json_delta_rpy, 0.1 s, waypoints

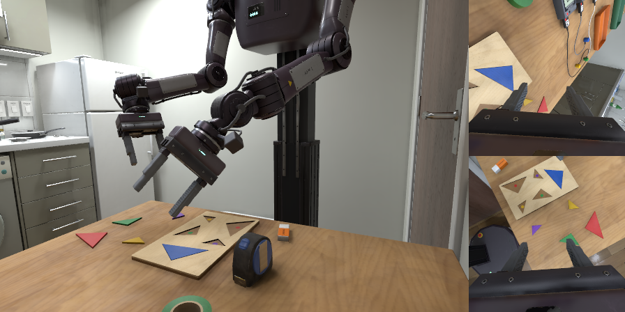R 536 -120 151, 11 44 -89, 97 -26 -1, 70. L 674 91 117, 63 -32 -71, 64 -31 71, 70. Camera 962 474 258, -79 -59 -15, -59 80 -3

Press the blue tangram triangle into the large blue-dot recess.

{"done": true}
